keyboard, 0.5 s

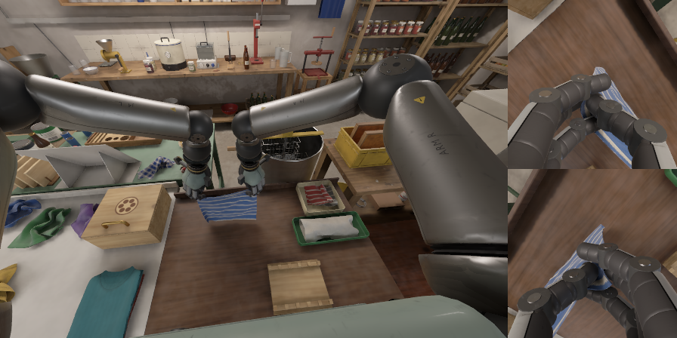R -7 537 398, 3 100 8, 77 2 -64, 0, tips 0 -3 144, 23 -4 142, 0 12 150, -23 -4 143. L -209 520 369, -23 97 4, 57 10 82, 0, tips 0 3 143, 23 7 143, 0 -12 150, -23 6 142. Base. Camera 779, 0 73 69, 100 0 0

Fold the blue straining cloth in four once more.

R> d1 f10 s11 q1 L> d1 f11 s10
